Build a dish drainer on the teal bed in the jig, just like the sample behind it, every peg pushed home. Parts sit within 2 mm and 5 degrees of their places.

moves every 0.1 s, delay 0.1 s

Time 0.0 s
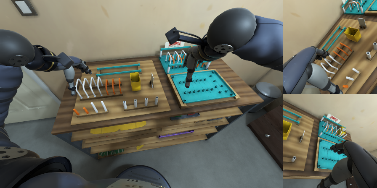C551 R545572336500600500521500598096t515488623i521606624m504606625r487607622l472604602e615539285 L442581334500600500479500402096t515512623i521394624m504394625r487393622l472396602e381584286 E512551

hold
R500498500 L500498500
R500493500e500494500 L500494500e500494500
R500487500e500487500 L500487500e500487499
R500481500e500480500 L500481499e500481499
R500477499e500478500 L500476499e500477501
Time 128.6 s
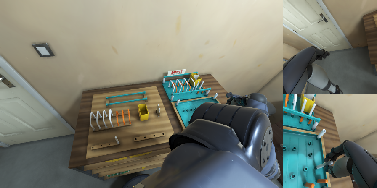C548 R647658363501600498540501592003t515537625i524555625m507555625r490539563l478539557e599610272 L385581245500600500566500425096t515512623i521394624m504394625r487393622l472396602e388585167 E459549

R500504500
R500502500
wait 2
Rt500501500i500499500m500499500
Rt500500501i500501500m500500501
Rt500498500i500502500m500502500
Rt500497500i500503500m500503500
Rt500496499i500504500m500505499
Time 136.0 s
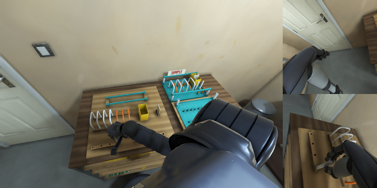C548 R466663314500600500412500548007t515535625i523559625m506557626r490540566l479539559e561631277 L385581245500600500566500425096t515512623i521394624m504394625r487393622l472396602e388585167 E459549

Rt500504498i500498499m500499499
Rr500500498l500500499
Rl500500498
Rt501503499r500500497
Rl500500498
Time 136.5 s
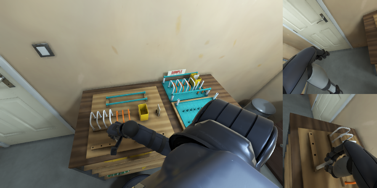C548 R466663314500600500412500548003t514538624i524557625m506554625r490540565l479539558e561631277 L385581245500600500566500425096t515512623i521394624m504394625r487393622l472396602e388585167 E459549

hold
hold
Rr500499500
hold
hold
Rr500499500
hold
Ri500499500
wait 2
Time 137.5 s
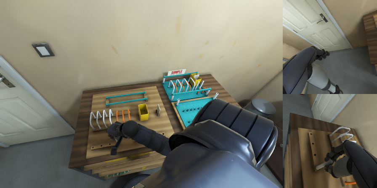C548 R466663314500600500412500548003t515538624i524558626m506554625r491538563l479539557e561631277 L385581245500600500566500425096t515512623i521394624m504394625r487393622l472396602e388585167 E459549

hold
R501496500
R501490500
R501479501
R502469502
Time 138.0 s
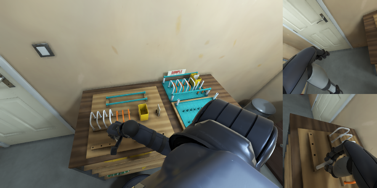C548 R466660314500600500412500548003t515538624i524558626m506554625r491538563l479539557e561631278 L385581245500600500566500425096t515512623i521394624m504394625r487393622l472396602e388585167 E459549

R509464509500502499500
R518463518500504499500
R532465530500507500500
R543469539500509500500
R551480542499511500500
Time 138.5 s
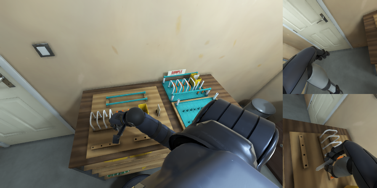C548 R474643322500600500415500553003t515538624i525558626m506554625r491538563l479539557e562631284 L385581245500600500566500425096t515512623i521394624m504394625r487393622l472396602e388585167 E459549

R555491543499512500500
R556498541500512499500e535486496
R557501538501512499500e532486491
R558502535501512499500e530486488
R558501532500512499500e527486487
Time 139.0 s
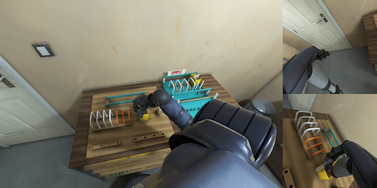C548 R505638346500600500430500572003t515538624i525558626m506554625r491538563l479539557e582622284 L385581245500600500566500425096t515512623i521394624m504394625r487393622l472396602e388585167 E459549

R559501530500512500500e523486486
R560502527500512500500e520488484
R561502524500512499500e516490484
R561501521501512499500e514490485
R562501518501512499500e512491486
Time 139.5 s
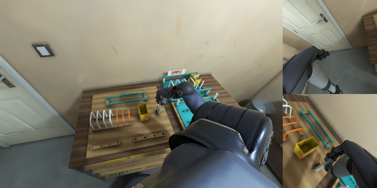C548 R537639360500600500447500585003t515538624i525558626m506554625r491538563l479539557e592616276 L385581245500600500566500425096t515512623i521394624m504394625r487393622l472396602e388585167 E459549

R563502516500512499500
R564502513500512500500
R565502511500512500500
R566501508500512499500
R566501505500512499500
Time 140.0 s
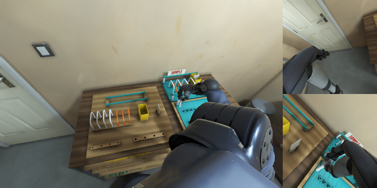C548 R568640367499600500466500594003t515538624i525558626m506554625r491538563l479539557e596612271 L385581245500600500566500425096t515512623i521394624m504394625r487393622l472396602e388585167 E459549

R566501501500512499500
R567501499500512500500
R569502496500512500500
R569502494500512499500
R568503492500512499500
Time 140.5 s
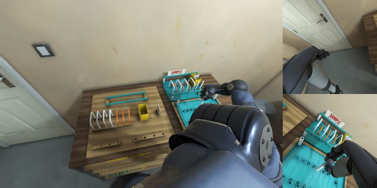C548 R608640367499600499489500599003t515538624i525558626m506554625r491538563l479539557e602606267 L385581245500600500566500425096t515512623i521394624m504394625r487393622l472396602e388585167 E459549

R564506490501511499500
R551517490500509499500
R537527492500506499500
R520526496500504499500
R508518498
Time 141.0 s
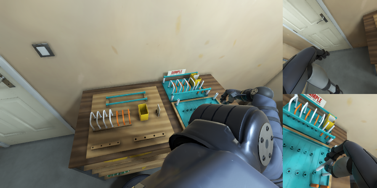C548 R634647363499600500505500600003t515538624i525558626m506554625r491538563l479539557e603605268 L385581245500600500566500425096t515512623i521394624m504394625r487393622l472396602e388585167 E459549

R501509500
hold
hold
hold
R500501498503500501500
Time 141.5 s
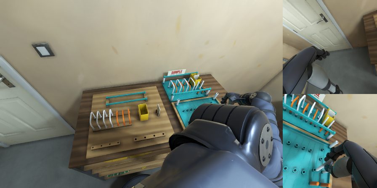C548 R637652363500600500506500600003t515538624i525558626m506554625r491538563l479539557e602606268 L385581245500600500566500425096t515512623i521394624m504394625r487393622l472396602e388585167 E459549

R501503496506500502500
R501503495506500502500
R501502495506500502500
R500503496505500502500
R500503497504500502500
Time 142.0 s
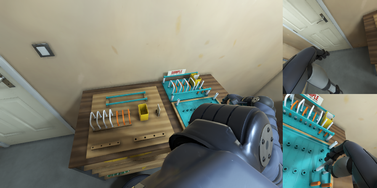C548 R637653361497600508506492599003t515538624i525558626m506554625r491538563l479539557e599609265 L385581245500600500566500425096t515512623i521394624m504394625r487393622l472396602e388585167 E459549

hold
R500502499502500501500
R500503500
R500506499
R500506500
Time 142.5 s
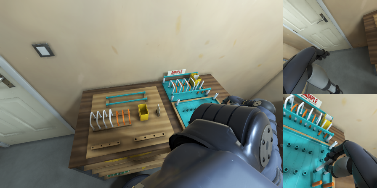C548 R637655360495599513507487599003t515538624i525558626m506554625r491538563l479539557e597610264 L385581245500600500566500425096t515512623i521394624m504394625r487393622l472396602e388585167 E459549

R500507500
R500507500
R500507500
R500506500
R500505500
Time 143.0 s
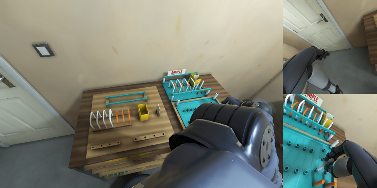C548 R637658361495599513506487599002t515539624i525558626m506554625r491538563l479539557e596611265 L385581245500600500566500425096t515512623i521394624m504394625r487393622l472396602e388585167 E459549

R500504500
hold
hold
hold
R500498500
R500495500
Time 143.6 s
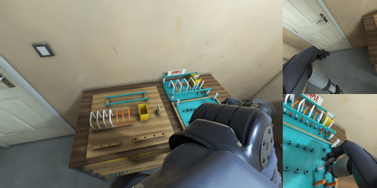C548 R637659361495599513507487599002t515539624i525558626m506554625r491538563l479539557e596611265 L385581245500600500566500425096t515512623i521394624m504394625r487393622l472396602e388585167 E459549

R501491500
R501489500
R500489500
R500492500
hold
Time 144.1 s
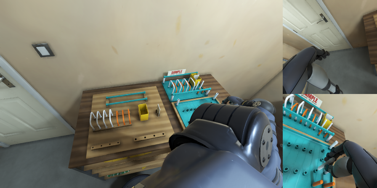C548 R637655360495599513506487599002t515539624i525558626m506554625r491538563l479539557e597610264 L385581245500600500566500425096t515512623i521394624m504394625r487393622l472396602e388585167 E459549

hold
hold
R500506501498500500500
R501512502497500501500
R501512502
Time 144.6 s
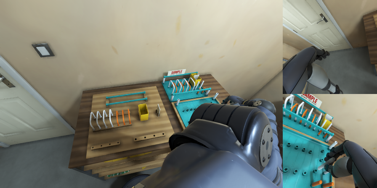C548 R637656361495599511506489599002t515539624i525558626m506554625r491538563l479539557e598610265 L385581245500600500566500425096t515512623i521394624m504394625r487393622l472396602e388585167 E459549

R500509501
R500507500
R500507499
R500508499
R500509499
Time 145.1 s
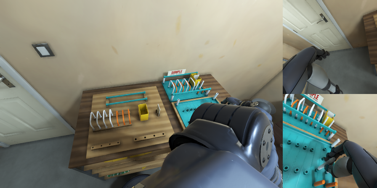C548 R637660361495599511507490599002t515539624i525558626m506554625r491538563l479539557e597611266 L385581245500600500566500425096t515512623i521394624m504394625r487393622l472396602e388585167 E459549

R500507500
R500505500
R500503500
R500502500
hold
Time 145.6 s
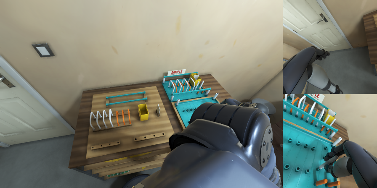C548 R637662361494599510507490599002t515539624i525558626m506554625r491538563l479539557e597611267 L385581245500600500566500425096t515512623i521394624m504394625r487393622l472396602e388585167 E459549

hold
R501499500
R501497500
R500492500
R500488500
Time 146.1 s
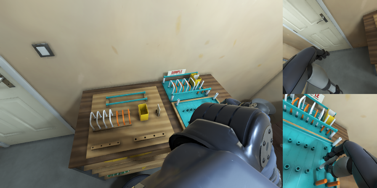C548 R637662361494599510507490599003t515539624i525558626m506554625r491538563l479539557e597611266 L385581245500600500566500425096t515512623i521394624m504394625r487393622l472396602e388585167 E459549

R500489500
R500493500
hold
hold
hold
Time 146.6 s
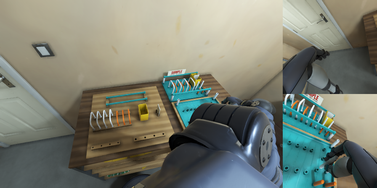C548 R637658361494599510507490599003t515539624i525558626m506554625r491538563l479539557e598610265 L385581245500600500566500425096t515512623i521394624m504394625r487393622l472396602e388585167 E459549

hold
hold
R500504500
R500509499499500500500
R500510499
R500509500
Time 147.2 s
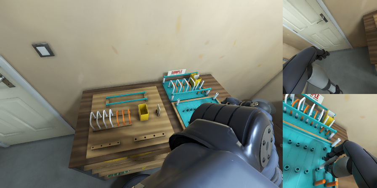C548 R637661361494599509507491599003t515539624i525558626m506554625r491538563l479539557e597611266 L385581245500600500566500425096t515512623i521394624m504394625r487393622l472396602e388585167 E459549

R500507500
R500506500
R500507500
R500507500
R500505500
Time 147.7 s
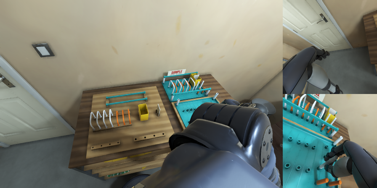C548 R637664361495599510507491599003t515539624i525558626m506554625r490538563l479539556e597611267 L385581245500600500566500425096t515512623i521394624m504394625r487393622l472396602e388585167 E459549

R500506499r500499500
R500506499499500501500i500499500
hold
Rr500499500
hold
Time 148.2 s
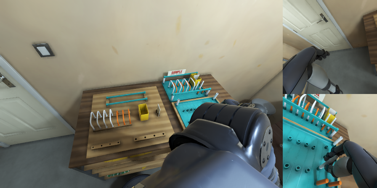C548 R637664361496599510506490599003t515539624i525559626m506554625r491538563l479539556e597612268 L385581245500600500566500425096t515512623i521394624m504394625r487393622l472396602e388585167 E459549

Ri499498499
R499504498
R500501499
R500496499
R500491500r500499500
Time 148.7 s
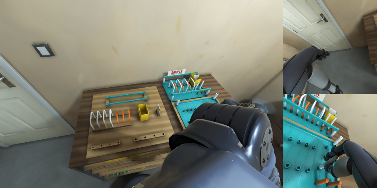C548 R637664361495599509506491599003t515539624i525559626m506554625r491537563l479539556e597611267 L385581245500600500566500425096t515512623i521394624m504394625r487393622l472396602e388585167 E459549

R500489500
R500491500
Ri500499500
Rr500500501
hold
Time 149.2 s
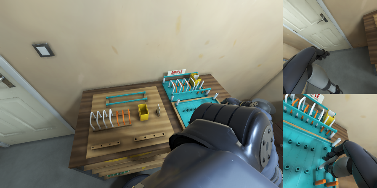C548 R637660361494599509507491599003t515539624i525559626m506554625r491536563l479539556e598610266 L385581245500600500566500425096t515512623i521394624m504394625r487393622l472396602e388585167 E459549

hold
R502503501500500502500
R504506502500500503500
R503507502
R501508501
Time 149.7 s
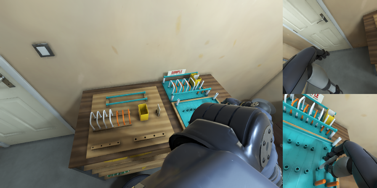C548 R638662361492599509507491599003t515539624i525559626m506554625r491536564l479539556e598610268 L385581245500600500566500425096t515512623i521394624m504394625r487393622l472396602e388585167 E459549

R500508500
R500510499r500499500
R501510499
R501510499
R501512498
